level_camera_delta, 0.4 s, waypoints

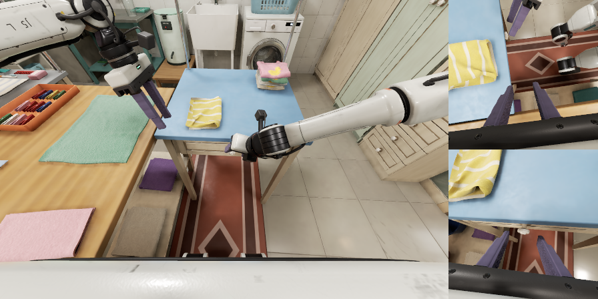R 46 474 358, -27 83 49, 94 33 -3, 63. L -191 313 363, 24 97 -8, -5 -7 -100, 44. Base. Head 0 52. Camera 1229, 0 79 61, 100 0 0

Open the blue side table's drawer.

R497508503501501501500 L500500500
